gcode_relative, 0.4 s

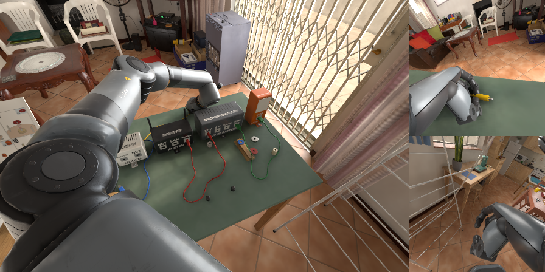R 414 -269 283, 28 -2 -96, -40 -91 -10, 7, tips 17 30 107, 25 63 109, 6 44 75, -13 40 67. L 653 458 -4, 29 -1 -96, 11 -99 4, 0, tips 16 -35 105, 25 -53 107, 6 -44 71, -13 -40 63. Base. Head 35 50. Camera 112 42 615, 53 37 -77, 57 -82 0

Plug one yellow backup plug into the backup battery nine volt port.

T1 G91 G1 X0.0 Y0.0 Z0.0 A0.0 B0.0 C0.0 S7.6
T2 G91 G1 X-0.3 Y-0.3 Z32.4 A0.0 B0.0 C0.0 S0.1
T2 M100 (thumb) -0.2 -0.4 1.3
T2 M100 (index) 0.8 1.3 1.1
T2 M100 (middle) 0.0 -0.1 -3.8
T2 M100 (ring) -0.1 0.0 -2.8
M100 (base) -0.1 0.0 0.1
